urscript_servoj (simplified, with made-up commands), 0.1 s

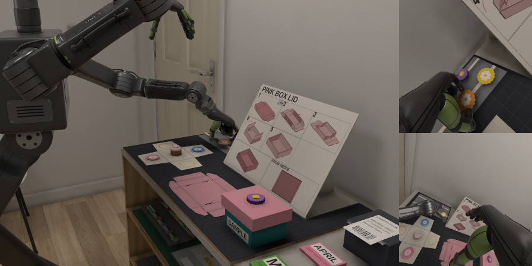R joints 121 6 -77 91 -96 103 -97, 423 62 1245, 0 0 -100, 100 0 0, 96, tips 15 -12 123, 21 106 124, 4 106 125, -13 107 122, -28 104 102. L joints 57 28 -62 71 38 -58 36, 640 165 834, 0 0 -100, -99 11 0, 25, tips 16 -18 107, 17 -74 108, 6 -43 65, -10 -41 58, -21 -40 53. Torso joints 433. Base. Camera 168 -1205 1362, 25 91 -32, 96 -26 0
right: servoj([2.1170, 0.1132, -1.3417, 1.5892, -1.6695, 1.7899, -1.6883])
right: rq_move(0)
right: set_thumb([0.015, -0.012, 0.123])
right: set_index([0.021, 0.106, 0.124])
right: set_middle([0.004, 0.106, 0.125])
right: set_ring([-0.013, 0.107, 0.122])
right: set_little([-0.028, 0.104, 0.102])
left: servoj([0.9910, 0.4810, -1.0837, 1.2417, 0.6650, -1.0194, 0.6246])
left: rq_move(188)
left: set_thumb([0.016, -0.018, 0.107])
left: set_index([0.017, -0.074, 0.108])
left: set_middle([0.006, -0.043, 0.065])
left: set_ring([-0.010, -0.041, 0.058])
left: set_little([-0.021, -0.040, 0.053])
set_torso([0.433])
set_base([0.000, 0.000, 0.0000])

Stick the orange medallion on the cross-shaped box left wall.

right: servoj([2.1179, 0.1127, -1.3412, 1.5901, -1.6691, 1.7907, -1.6870])
left: servoj([0.9322, 0.6043, -1.0635, 1.4635, 0.6485, -1.0867, 0.6940])
left: rq_move(226)
left: set_thumb([0.016, -0.023, 0.105])
left: set_index([0.018, -0.068, 0.107])
left: set_middle([0.006, -0.044, 0.063])
left: set_ring([-0.010, -0.041, 0.057])
left: set_little([-0.021, -0.041, 0.051])
